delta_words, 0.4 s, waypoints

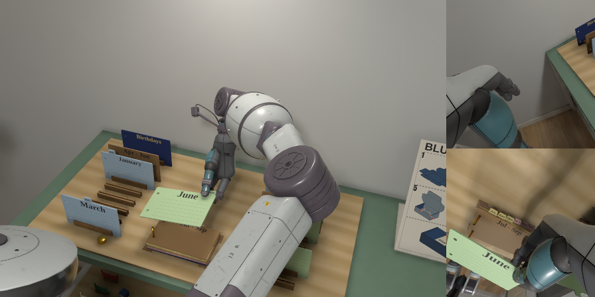R -36 831 904, -32 15 -94, 20 98 8, 0, tips 21 48 153, 34 66 155, 9 66 154. L -709 742 991, 0 100 0, -21 0 -98, 119, tips 21 13 152, 30 -130 154, 6 -130 154. Base. Camera 985, 0 61 80, 100 -1 0

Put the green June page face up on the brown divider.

R right 8 down 33 near 3 tipnear 6 cw 1 tipleft 2t501513496i498492497m500495498 L right 0
